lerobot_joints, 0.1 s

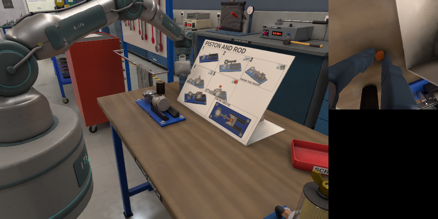R joints -40 66 55 -6 68 -121, 580 422 13, -5 -18 -98, -27 -94 19, 19. Torso joints 209. Camera 336 -566 417, 13 89 -44, 99 -16 -3
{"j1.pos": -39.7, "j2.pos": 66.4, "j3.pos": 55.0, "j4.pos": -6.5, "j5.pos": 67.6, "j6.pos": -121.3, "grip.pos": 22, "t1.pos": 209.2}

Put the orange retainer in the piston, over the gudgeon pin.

{"j1.pos": -39.7, "j2.pos": 65.6, "j3.pos": 55.2, "j4.pos": -6.5, "j5.pos": 68.2, "j6.pos": -121.4, "grip.pos": 13, "t1.pos": 209.2}
